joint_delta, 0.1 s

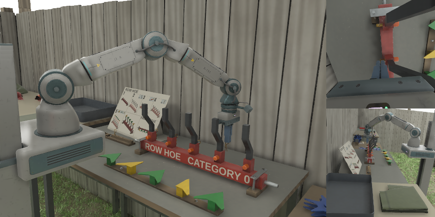R joints 29 62 -13 61 12 57 49, 601 -394 165, -1 -3 -100, -100 1 1, 1. Torso joints 610. Base. Camera -465 -929 552, 75 63 -22, 65 -76 2

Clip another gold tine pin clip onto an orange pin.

R497500499503499499502499 B500500500
